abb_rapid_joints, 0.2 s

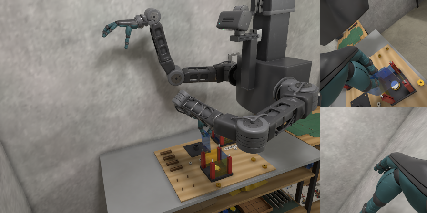R joints 88 13 -9 81 10 -94 8, 666 -286 709, 59 -5 -80, 80 -7 59, 96, tips 15 -12 123, 21 106 124, 4 106 125, -13 107 122. L joints 83 22 -84 100 121 -103 -99, 352 24 251, 1 0 -100, 100 -5 1, 0, tips 15 -40 124, 24 -53 125, 7 -53 125, -10 -43 55. Torso joints 357. Base. Camera 808 879 830, -25 -88 -39, -94 31 -10
T_ROB_R: MoveAbsJ [88.1,13.3,-9.4,80.8,10.4,-94.1,7.7], vmax, fine, tool0;
T_ROB_R: g_MoveTo 96.0;
T_ROB_R: Set_thumb [14.9,-12.0,123.1];
T_ROB_R: Set_index [21.1,105.7,124.2];
T_ROB_R: Set_middle [3.9,106.3,125.3];
T_ROB_R: Set_ring [-12.5,106.7,121.6];
T_ROB_L: MoveAbsJ [83.4,21.9,-83.5,100.4,121.0,-102.7,-99.0], vmax, fine, tool0;
T_ROB_L: g_MoveTo 0.0;
T_ROB_L: Set_thumb [15.1,-39.6,124.1];
T_ROB_L: Set_index [24.0,-53.2,124.9];
T_ROB_L: Set_middle [6.6,-52.7,124.9];
T_ROB_L: Set_ring [-9.9,-42.9,55.5];
Set_torso [357.3];
Set_base [0.0,0.0,0.0];

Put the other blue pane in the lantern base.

T_ROB_L: MoveAbsJ [83.0,22.3,-85.6,100.7,120.3,-101.9,-101.3], vmax, fine, tool0;
T_ROB_L: Set_thumb [16.1,-52.7,119.4];
T_ROB_L: Set_index [22.3,-46.7,122.3];
T_ROB_L: Set_middle [6.2,-47.4,122.9];
T_ROB_L: Set_ring [-9.8,-42.9,55.4];
Set_base [-0.2,0.0,0.0];
